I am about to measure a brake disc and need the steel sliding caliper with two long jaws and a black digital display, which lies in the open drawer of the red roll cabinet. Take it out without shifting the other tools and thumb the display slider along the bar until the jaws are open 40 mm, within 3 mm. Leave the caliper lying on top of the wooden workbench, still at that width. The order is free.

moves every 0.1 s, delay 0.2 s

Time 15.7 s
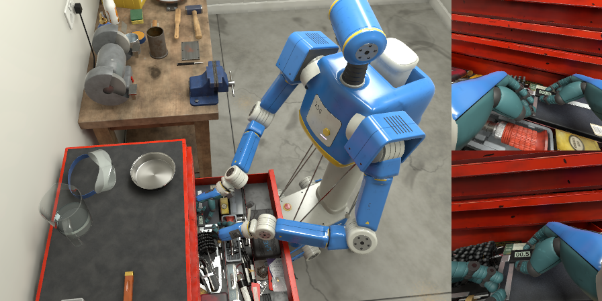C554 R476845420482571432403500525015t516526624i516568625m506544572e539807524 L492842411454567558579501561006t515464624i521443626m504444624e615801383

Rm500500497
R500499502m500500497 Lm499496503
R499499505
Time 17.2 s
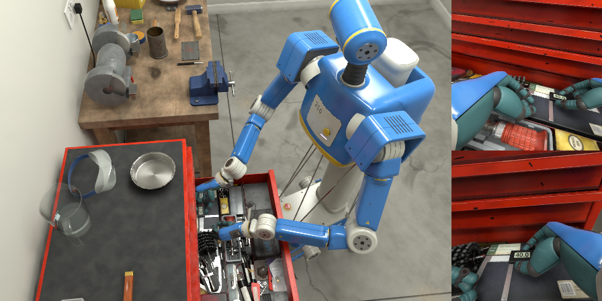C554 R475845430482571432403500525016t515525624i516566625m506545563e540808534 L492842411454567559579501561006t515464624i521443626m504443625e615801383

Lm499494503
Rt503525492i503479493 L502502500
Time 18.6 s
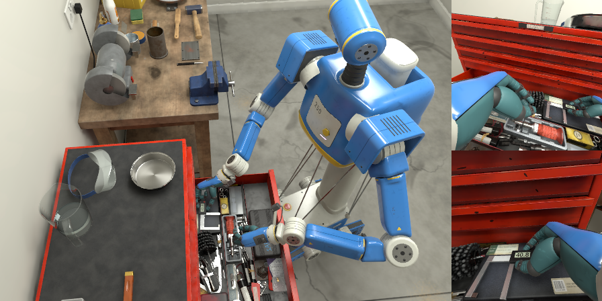C554 R478840433482571432403500525015t515526625i515567625m506546562e541808538 L514814393455568558579500561007t515464624i521443626m504442626e637781363

R534454498t503527490i504474490e503502500 L505494497
R532451500t503530489i505471489e502501497 L502498500
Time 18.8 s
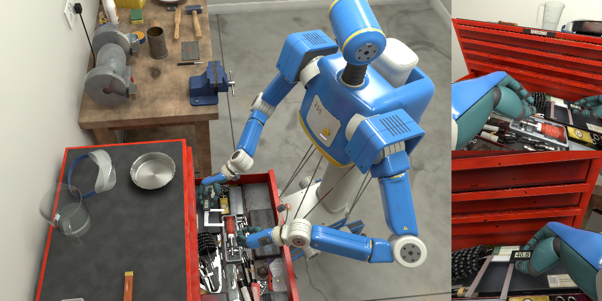C554 R484832433482571432403500526014t515527624i515567625m506545563e543808539 L516812391455568558579500561007t515464624i521443626m504442626e639777362

R527449507t504533486i506468486e501500499
R516452520500499500500t504534485i506467485
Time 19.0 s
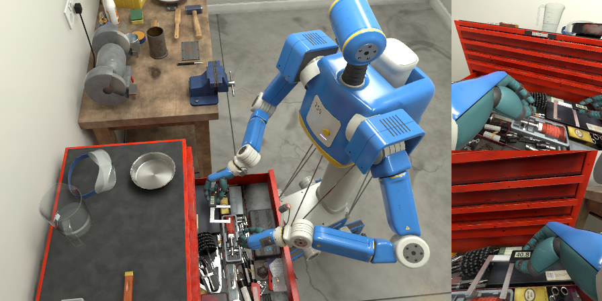C554 R490823433482571432403500526014t515527624i515567625m506545563e543809538 L516811390455567559579500561007t515464624i521443626m504442626e640777361

R503457535500498500500
R491464547500497500500t504534486e490487538
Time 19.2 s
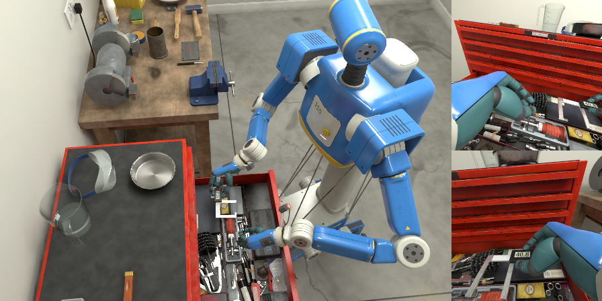C554 R494814435482571432403500525013t515527624i516567625m506545563e543808539 L516811390455567559579500561007t515464624i521443626m504442626e640777361

R484469552500495500500e489482547
R480472553500495500500e490477552
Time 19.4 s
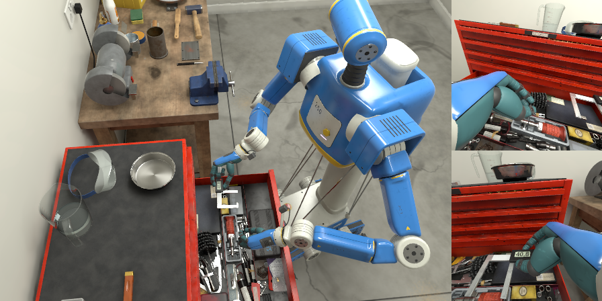C554 R493807444484571432403500523013t515528624i517567625m506545563e542806546 L517811390455567559579500561007t515464624i521443626m504442626e640777361

R479474553500494500500e493473554
R478475553500494500500e496469555
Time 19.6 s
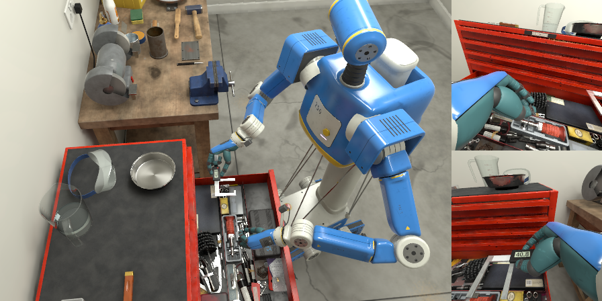C554 R489802454486571431402500520013t515527624i517566625m506545563e540802556 L516811391455567559579500561007t515464624i521443626m504442626e640777361

R478477553500494500500e500465554
R477478554500495500500e504462553
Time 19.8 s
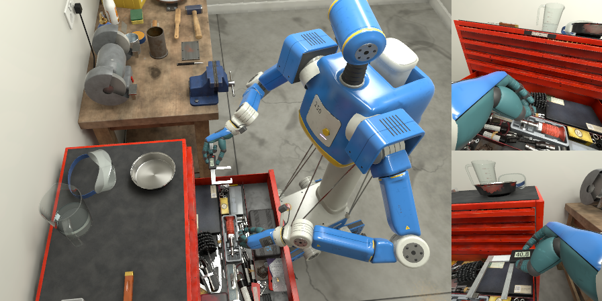C554 R485797463489571431401500516013t515527624i517566625m506545563e539796567 L516811391455567559579500561007t515464624i521443626m504442626e640777361

R477479553500496500500e508460550
R476479553499496500500e511458545
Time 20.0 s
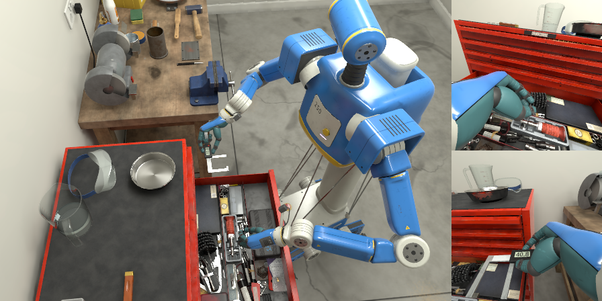C554 R481793474492572431401500512013t515527624i517566625m506545563e539789577 L516811391455567559579500561007t515464624i521443626m504442626e640777361

R476480553499497500500e514458541
R476481554500498500500
